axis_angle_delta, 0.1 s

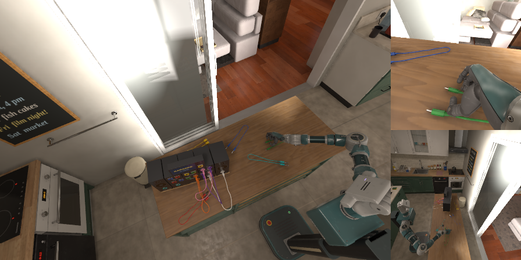R 634 -86 864, 9 55 -83, 99 -15 1, 23, tips 16 20 106, 17 72 107, 7 43 74, -10 40 66, -21 39 59. Base. Camera 167 549 2213, 53 -9 -84, -39 -91 -14

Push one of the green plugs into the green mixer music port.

position: 0.1 0.0 -0.2; gripper: 1.9; thumb: 0.0 0.2 0.0; index: 0.0 -0.4 0.0; middle: 0.0 0.0 0.0; ring: 0.0 0.0 0.0; little: 0.0 0.0 0.0
base: 0.0 0.0 0.0
